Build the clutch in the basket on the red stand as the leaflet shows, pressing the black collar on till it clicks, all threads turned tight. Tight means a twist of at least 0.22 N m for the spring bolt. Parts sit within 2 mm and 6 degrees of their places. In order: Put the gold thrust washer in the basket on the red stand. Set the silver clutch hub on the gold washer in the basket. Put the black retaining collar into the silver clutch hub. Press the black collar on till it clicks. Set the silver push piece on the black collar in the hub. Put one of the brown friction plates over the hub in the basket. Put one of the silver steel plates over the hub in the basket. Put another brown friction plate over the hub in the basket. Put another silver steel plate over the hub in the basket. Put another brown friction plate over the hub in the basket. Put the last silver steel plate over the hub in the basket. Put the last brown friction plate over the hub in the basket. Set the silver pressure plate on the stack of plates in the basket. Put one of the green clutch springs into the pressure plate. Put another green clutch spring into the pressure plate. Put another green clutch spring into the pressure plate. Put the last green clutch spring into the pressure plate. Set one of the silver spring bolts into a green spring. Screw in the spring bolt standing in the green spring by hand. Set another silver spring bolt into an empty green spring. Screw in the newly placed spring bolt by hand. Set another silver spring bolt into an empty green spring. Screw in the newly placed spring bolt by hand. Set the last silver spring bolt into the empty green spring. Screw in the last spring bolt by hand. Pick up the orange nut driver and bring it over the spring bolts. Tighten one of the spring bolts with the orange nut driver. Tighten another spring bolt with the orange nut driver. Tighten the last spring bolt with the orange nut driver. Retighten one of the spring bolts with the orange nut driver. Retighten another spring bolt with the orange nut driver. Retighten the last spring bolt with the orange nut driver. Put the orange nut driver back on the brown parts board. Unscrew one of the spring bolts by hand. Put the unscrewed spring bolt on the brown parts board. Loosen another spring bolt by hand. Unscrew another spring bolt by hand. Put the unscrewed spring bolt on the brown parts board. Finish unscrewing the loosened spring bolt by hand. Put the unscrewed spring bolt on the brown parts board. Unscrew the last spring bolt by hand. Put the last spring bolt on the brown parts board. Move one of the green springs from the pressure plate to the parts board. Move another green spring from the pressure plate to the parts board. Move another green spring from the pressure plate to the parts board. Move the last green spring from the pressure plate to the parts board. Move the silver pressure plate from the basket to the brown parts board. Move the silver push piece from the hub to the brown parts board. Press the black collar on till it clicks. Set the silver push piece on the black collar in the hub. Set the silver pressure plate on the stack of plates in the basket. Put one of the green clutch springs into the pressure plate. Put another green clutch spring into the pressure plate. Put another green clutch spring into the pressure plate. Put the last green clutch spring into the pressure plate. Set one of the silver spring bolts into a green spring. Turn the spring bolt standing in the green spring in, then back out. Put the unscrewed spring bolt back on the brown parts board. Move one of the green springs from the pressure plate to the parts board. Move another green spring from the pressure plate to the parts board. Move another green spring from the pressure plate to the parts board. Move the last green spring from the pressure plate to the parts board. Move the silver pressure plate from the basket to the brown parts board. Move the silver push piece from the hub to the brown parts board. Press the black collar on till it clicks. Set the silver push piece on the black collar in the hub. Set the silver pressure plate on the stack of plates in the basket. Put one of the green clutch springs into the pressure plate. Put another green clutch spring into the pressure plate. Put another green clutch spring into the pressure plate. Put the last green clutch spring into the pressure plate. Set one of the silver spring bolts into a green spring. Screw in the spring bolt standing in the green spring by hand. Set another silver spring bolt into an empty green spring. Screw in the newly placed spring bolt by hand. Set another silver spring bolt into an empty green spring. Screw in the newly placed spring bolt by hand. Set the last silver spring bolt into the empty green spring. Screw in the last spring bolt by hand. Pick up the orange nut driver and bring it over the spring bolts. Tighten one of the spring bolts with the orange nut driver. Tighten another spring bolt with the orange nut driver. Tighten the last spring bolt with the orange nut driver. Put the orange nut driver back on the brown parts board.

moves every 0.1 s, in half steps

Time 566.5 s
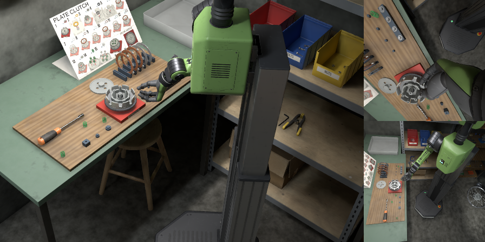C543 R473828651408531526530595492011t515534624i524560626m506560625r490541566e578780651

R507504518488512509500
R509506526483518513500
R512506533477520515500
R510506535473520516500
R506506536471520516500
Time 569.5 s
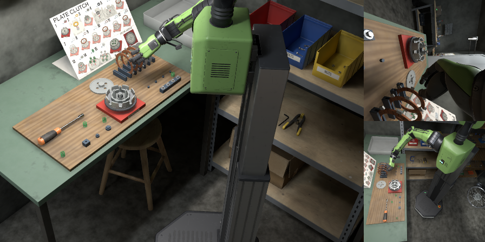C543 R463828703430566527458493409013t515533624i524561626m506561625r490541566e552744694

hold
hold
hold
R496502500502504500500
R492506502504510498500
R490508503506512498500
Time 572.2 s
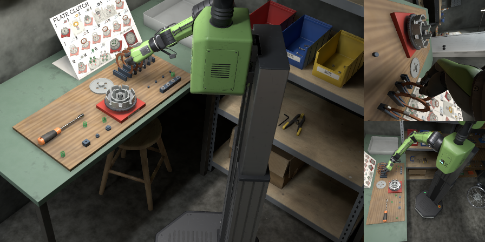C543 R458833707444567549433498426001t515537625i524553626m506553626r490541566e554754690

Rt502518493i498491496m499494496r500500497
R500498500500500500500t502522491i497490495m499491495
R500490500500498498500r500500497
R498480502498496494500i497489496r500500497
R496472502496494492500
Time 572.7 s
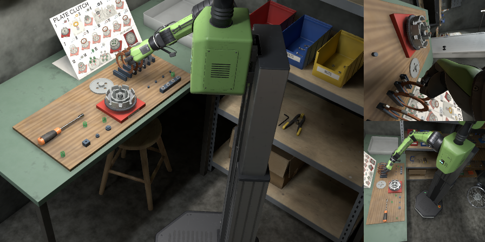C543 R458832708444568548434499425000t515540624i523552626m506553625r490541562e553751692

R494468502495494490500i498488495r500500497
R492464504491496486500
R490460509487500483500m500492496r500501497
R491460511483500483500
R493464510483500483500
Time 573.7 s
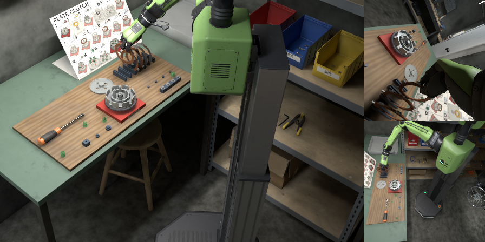C543 R455817710463588528440500420000t515540624i524552626m506553625r490542556e532721701

R516498493508468504500
R518502491511464509500
R517504489509464514500
R517504487509464516500
R519506485511466517500
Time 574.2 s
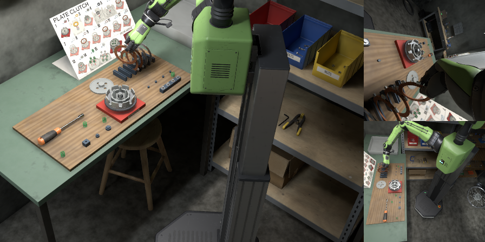C543 R459817707448583521467503406000t515540624i524552626m506553625r490542556e534722701

R519508485513468517500
R521510483513468519500
R521512483515470521500
R521514485517472521500
R519514485519474523500
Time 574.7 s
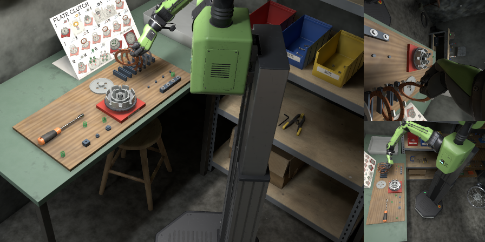C543 R463819703429569514492513401000t515540624i524552626m506553625r490542556e539726701

R519516483521476523500t504520492r500501500
R517518483523478523500
R517518483525478523500
R515520481525480523500
R511520479527482523500
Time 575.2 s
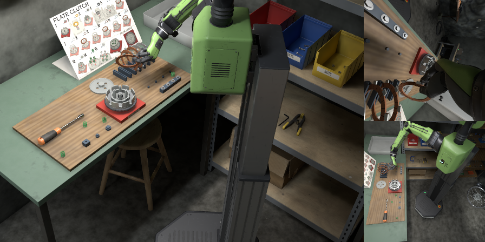C543 R467823699414550511507533406000t516540624i524552626m506553625r490543556e546731699

R511522477527484523500
R509520473529484520500
R508520471531486520500
R506518470533488518500
R504518466535490516500
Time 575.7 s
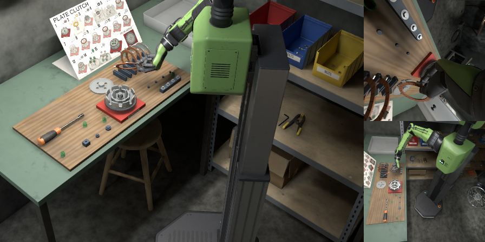C543 R469828692405530510510558419000t516540624i525552626m506553625r490543556e554739696

R502516464535490516500
R502514462537492514500
R500512460537492512500
R498508456539494508500
R495504452538496506500
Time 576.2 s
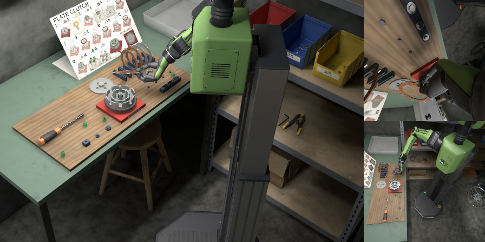C543 R469831682402516511507582444000t516540624i525552626m506553625r490543556e562747690

R493500450538498504500
R491496448538500502500
R489492445540502498500
R485488441540504496500
R482486437537508490500
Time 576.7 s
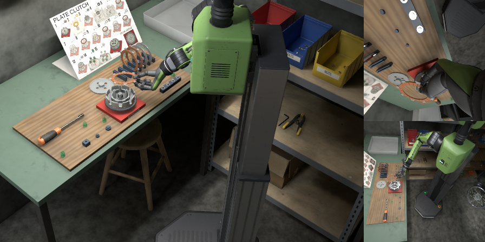C543 R466829669402511516506597475000t516540624i525552626m506553625r490543556e571761678

R476486435533508484500
R481488439529506478500
R485490447521504475500
R494494460513502477500
R501498476507500484500
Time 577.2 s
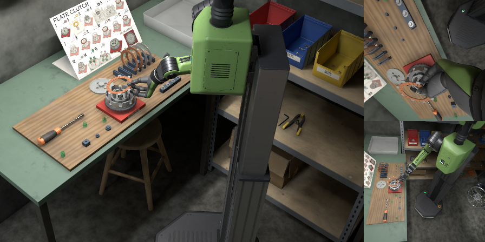C543 R462827655406523524523597497000t516540624i525552626m506553625r490543556e570782654

R503500490
hold
hold
hold
Ri496488495
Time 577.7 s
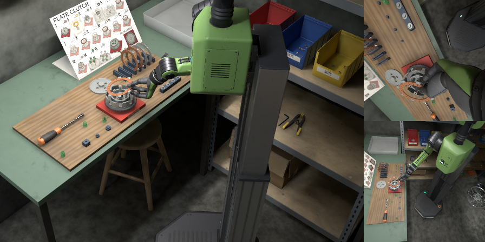C543 R462827654407526524526597498000t516540624i524552626m506553625r490543556e570784652

hold
hold
R498512500
R496522500
R496526500498500500500
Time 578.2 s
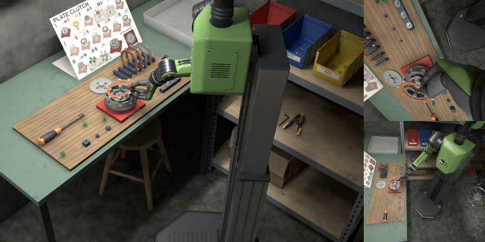C543 R462830654407526524526596498000t516540624i524552626m506553625r490543556e570785651

R498526500
R500522500
R500518500
Rt502521491m499497498
Rt501516494i498491496m500500499
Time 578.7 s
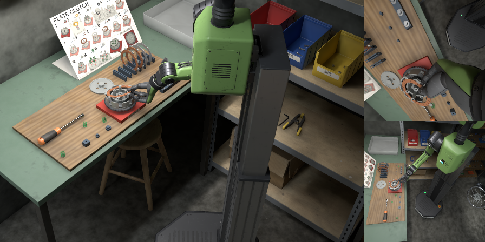C543 R462833653406526524526597497000t517537625i523552626m506547623r490543556e570786649

R496510504t500506498i499497499m500502500
Rt499500500i500501500m500503501
Rt499500499i500503500m500505501
R496506504t499500499i500505500m501508502
Rt499500499i500505500m501510502
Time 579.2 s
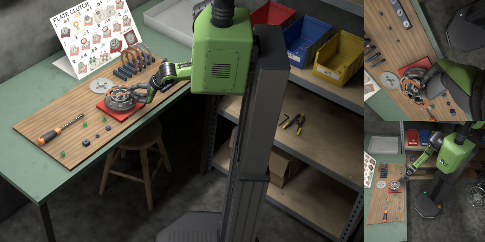C543 R462834653406526524526596497002t518533625i523555625m506544620r490543556e570786648

Rt499500499m501512503
Ri500504501m501513505
Rm501515506
Ri500504501m501517507
R504506504500500498500t499502500i501504501m501518508
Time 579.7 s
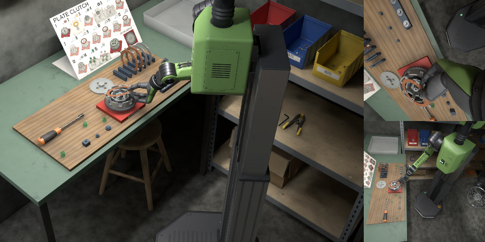C543 R462833653406526524526597497004t517532624i523556625m506547619r490543556e570786648

R534504496498500496500i501504501m501520508
R561502489496498496500t500501500m501520508
R554488491496498498500t500501500i499500500m501511504
R532476494t500501500i500501499m500497499r500499503
R510480497500500500500t499501500i500500499m500493497r500499505
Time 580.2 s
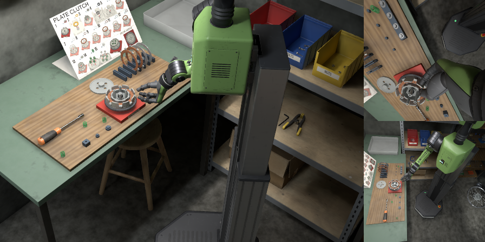C543 R473831651407529522528596495012t516534624i523559626m507564627r490543557e578779652

Rm499493497r500499505
R498500500m500497499r500499505
Ri500499500m500499500r500499505
Rr500498504
hold
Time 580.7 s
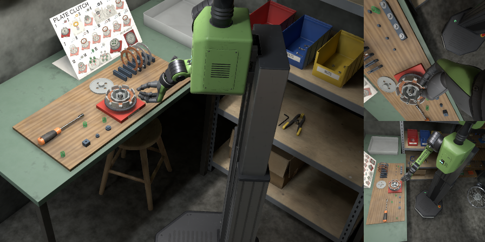C543 R473830651407529522529596495009t515535624i523559625m507559625r490540565e578779652

hold
Rr500500501
Rt500498500i500502500m500502500
R501498510498504502500
R499494524494510504500i500502500
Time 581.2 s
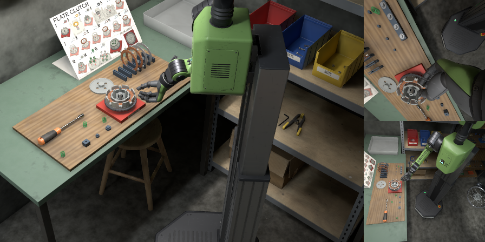C543 R473830652407528523528596493012t515533624i523560625m507561625r490540566e578778653

R499490546490518507500
R496486564486526509500
R492482579485530511500
R489482585483532511500
R487480585481534511500
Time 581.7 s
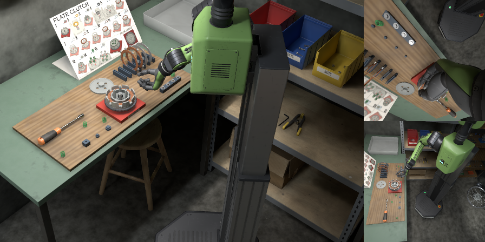C543 R471826671413525542516596475013t515533624i523561625m507561625r490540566e572765674

R485480583480536509500
R483480581482536509500
R480482579484536509500
R480482577485536511500
R480484577483536511500
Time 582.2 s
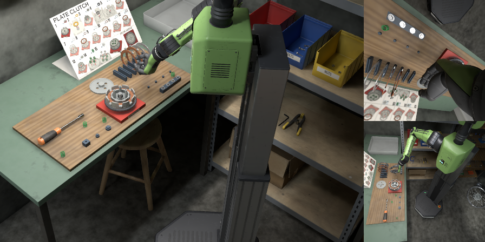C543 R467821693427526563497591459013t515533624i523561625m507561625r490540566e557746692

R480484577483536511500
R480486577483534513500
R478486577483534513500
R480488577481534513500
R478488575479532513500
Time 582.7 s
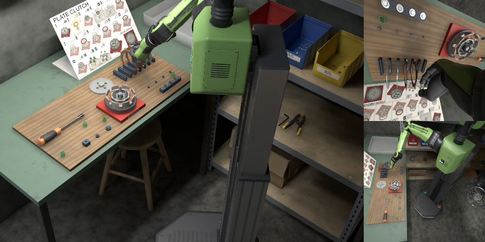C543 R463818714445531578473582449013t515533624i523561625m507561625r490540566e543731700

R478488575477530513500
R480490573475528513500
R484494569473524514500
R489498561469520514500
R497502554467518512500
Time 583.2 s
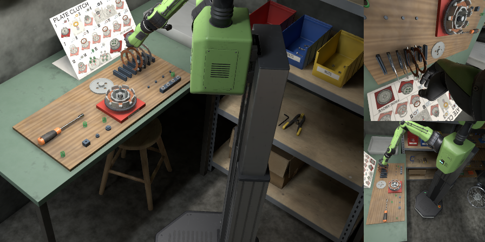C543 R459817731458545579453563439013t515533624i523561625m507561625r490540566e535723701

R506506544465514510500
R516510533463510510500
R523512523463506510500
R531512514462504508500
R539514508462502508500
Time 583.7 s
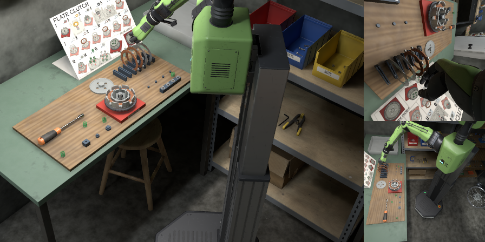C543 R464821738459566563444536426013t515533624i523561625m507561625r490540566e537725701

R542512502460500508500
R546512491460498508500
R547512483463498510500
R551514477463498510500
R551512473466498508500
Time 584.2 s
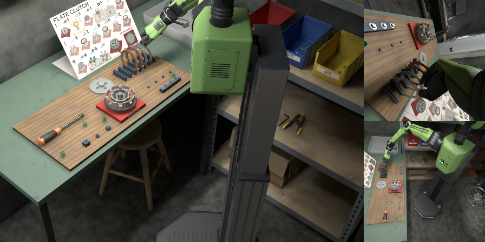C543 R476825734453580537443504418013t515533624i523561625m507561625r490540566e545733699

R539508478474500507500
R525504485484500505500
R514502491492500502500
R504502496
hold
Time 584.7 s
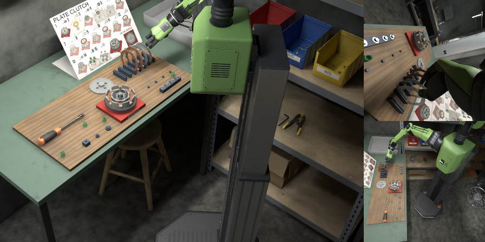C543 R481826730450582529443494418013t515533624i523561625m507561625r490540566e548737698

hold
hold
R498504500502502498500
R494508502504506496500
R490512505504510496500
R490514505506512496500
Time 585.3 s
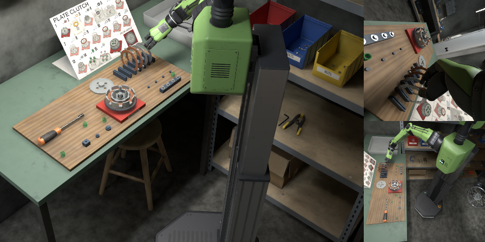C543 R480828731454582533439498421013t515533624i523561625m507561625r490540566e548737698

R490514505506514496500
R492512502506514496500
R494510500504512498500
R494510500502512500500
R494508502502512500500
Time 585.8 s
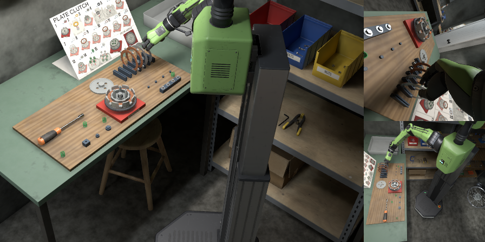C543 R478831732460582541430502428013t515533624i523561625m507561625r490540566e549738697

R494506502502510500500
R494506502500510500500
R494506502500510500500
R496506502500510500500
R496506500500508500500
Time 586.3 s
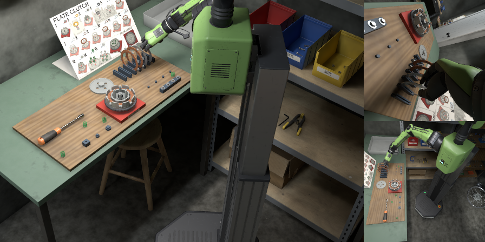C543 R477833733464582545424502435013t515533624i523561625m507561625r490540566e550740697

R498504500
R498502500500502500500
hold
Rm500501501
Rt500504500i500496500m500497501
Rt500505500i500495500m500496500
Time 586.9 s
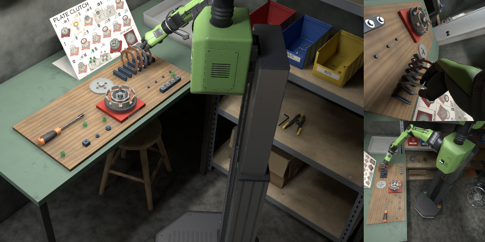C543 R477833733464582546423502436012t515533624i523560625m506560625r490540566e550740696

R500500500i500495500m500495500
Rt500504500i500495500m500494500
Rt500504500i500495500m500495500
Rt500504500i500495500m500495500
Rt500504498i500498499m500498498r500500499
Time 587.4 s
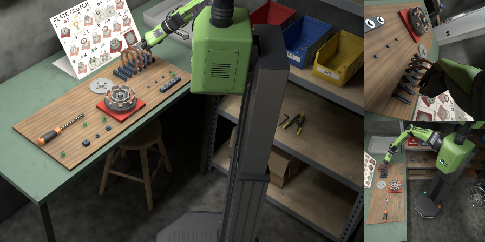C543 R477833733464582546423502436000t515538625i524552626m507553626r490540566e550740696

Rt501512495i499496497m499494496r500500497
Rt502520491i498493496m499491494
Rt502520492m499490495r500500497
Rm499490495r500500497
Ri498493497r500500497
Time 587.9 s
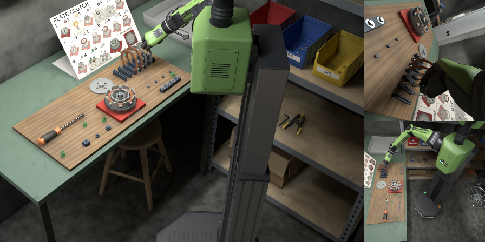C543 R477833733464582546423502436000t515540624i523551624m507553625r490540562e550740696

Rr500500497
Rr500501497
hold
Rr500501497
R500498498502496502500
R500496498502494502500
R500494500502492504500m499489494r500501499
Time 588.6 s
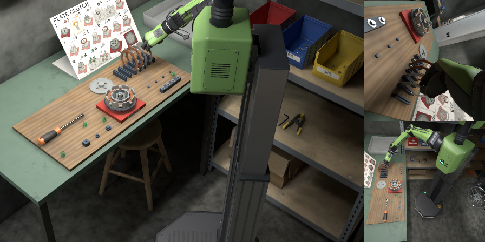C543 R477833733463581545425502434000t515541623i523552624m507553625r490541556e550740696

R502494500502490504500
R502494500502490504500
R502492498502490504500
R502492498502490504500
R502492498502490504500
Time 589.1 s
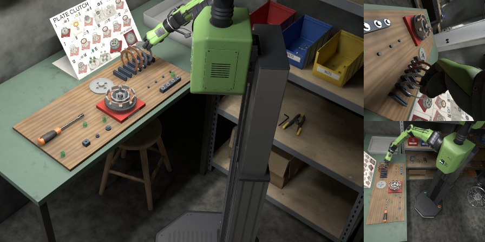C543 R477831733456579543431501428000t515541623i523552625m508552625r490542556e550741696

R500490500502490502500
R500484500500490500500
R496474504494494494500
R490462509489498489500
R488456509485500483500
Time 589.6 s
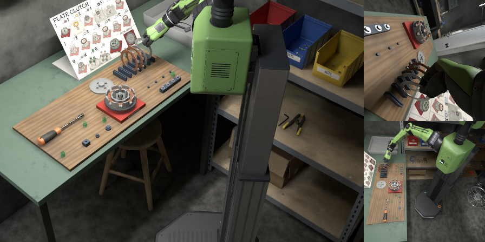C543 R476826734455582537436500423000t516541623i523552625m508552625r490542556e547735698

R492458508485500481500
R494458506485500481500
R492458504485500483500
R490454505485500483500
R490452507485498483500
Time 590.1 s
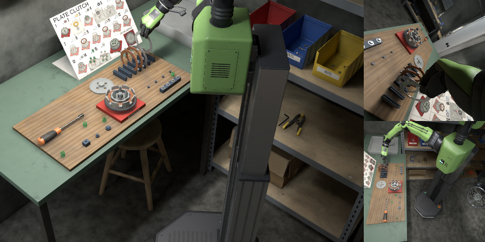C543 R474815735470592525436500423000t516541623i523552625m508552625r490542556e536724701

R496456504491488490500
R502464502498478502500
R510474499505472512500
R512478499507468516500
R514484497509466518500
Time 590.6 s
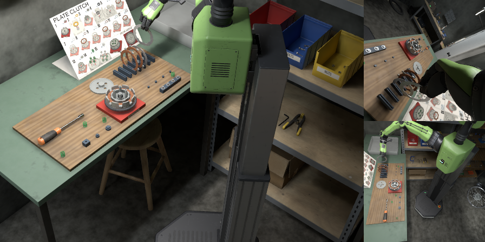C543 R475807736464592518452498412000t516541623i523552625m508552625r490542556e533720701

R512486495509466520500
R510486493509468520500
R512488491509470520500
R511492489509470522500t503518492i499493497m497489494r500501500
R511494487509470524500
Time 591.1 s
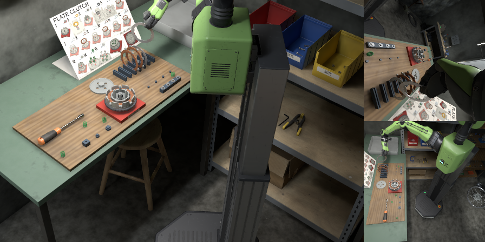C543 R477803734444582512479500402000t516541623i523552625m508552625r490543556e535723701

R509496485511470523500
R509498485511472523500
R509500483511472523500t502517493m499491495
R509502481511474525500
R509504479511474525500
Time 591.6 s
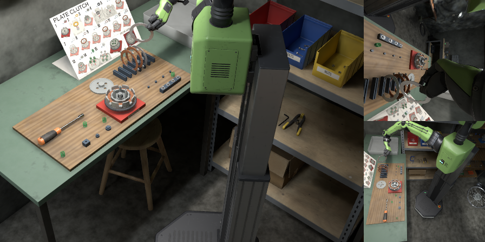C543 R479803730426567503503508400000t516541623i524553625m505552625r490543556e538725701

R507504478513474525500
R507508476514476527500
R507510474514476527500
R506514472514478527500
R504516468516478527500
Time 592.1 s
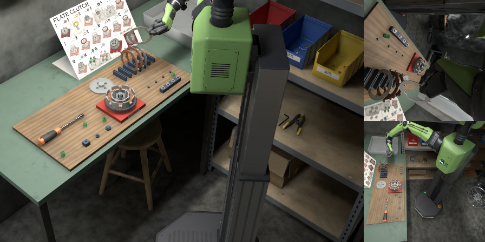C543 R480804723412548492521523405000t516541623i524553625m505552625r490543556e541728700

R504520466516480529500
R504522462518480529500
R506526460520482529500
R506530458520484529500
R506534456522486529500
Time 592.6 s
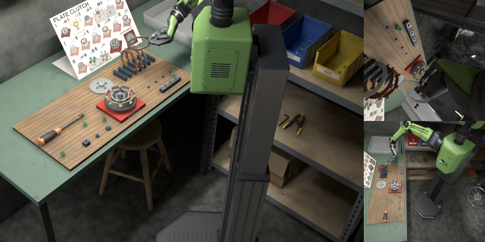C543 R481810713405526483527544414000t516541623i524553625m505552625r490543556e547732699

R505536452524486527500
R503538450525488525500
R501540448527492525500t501517493i497491497
R497542446531494524500
R495544444533496520500
